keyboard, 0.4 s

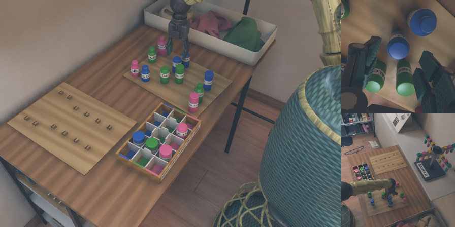R 58 801 1109, 0 100 -1, 94 0 -33, 60. Camera 1726, 2 74 67, 100 -3 0

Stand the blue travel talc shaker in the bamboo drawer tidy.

> f7 w7 e1
